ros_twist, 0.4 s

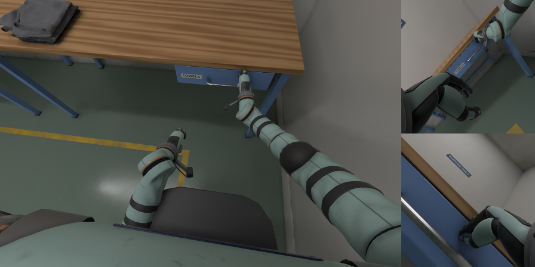R 709 -79 742, 86 9 -51, 51 5 86, 0, tips 11 33 104, 18 38 104, 4 38 103. L 354 122 750, 21 -1 -98, -98 3 -21, 31, tips 12 -17 104, 17 -61 105, 3 -61 105. Base. Head 8 55. Camera 146 10 1302, 42 8 -91, 14 -99 -2

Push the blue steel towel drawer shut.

right_twist: {linear: {x: -0.065, y: -0.001, z: 0.006}, angular: {x: -0.02, y: 0.12, z: -0.01}}
right_gripper: {position: 0.000}
right_thumb: {thumb_x: 0.000, thumb_y: 0.000, thumb_z: 0.000}
right_index: {index_x: 0.000, index_y: 0.000, index_z: 0.000}
right_middle: {middle_x: 0.000, middle_y: 0.000, middle_z: 0.000}
left_twist: {linear: {x: 0.003, y: 0.000, z: -0.001}, angular: {x: 0.00, y: -0.01, z: 0.00}}
left_gripper: {position: 0.031}
left_thumb: {thumb_x: 0.000, thumb_y: 0.000, thumb_z: 0.000}
left_index: {index_x: 0.000, index_y: 0.000, index_z: 0.000}
left_middle: {middle_x: 0.000, middle_y: 0.000, middle_z: 0.000}
cmd_vel: {linear: {x: 0.001, y: 0.000}, angular: {z: 0.001}}
head: {pan: 0.00, tilt: 0.00}
